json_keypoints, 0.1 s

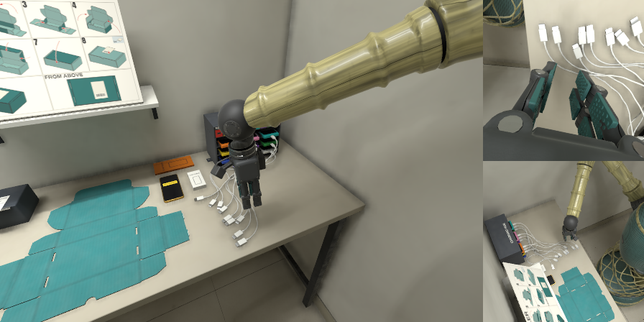R 573 -5 120, 4 -13 -99, 97 25 0, 33. Base. Camera 138 3 531, 83 3 -56, 3 -100 0
{"arm": {"points": [568.2, 10.4, 238.5, 547.1, -12.0, 119.6, 598.0, 1.1, 119.7]}, "base": [0.0, 0.0, 0.000]}

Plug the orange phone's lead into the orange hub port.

{"arm": {"points": [527.9, 5.1, 215.9, 513.5, -24.2, 97.5, 559.5, 1.2, 97.2]}}
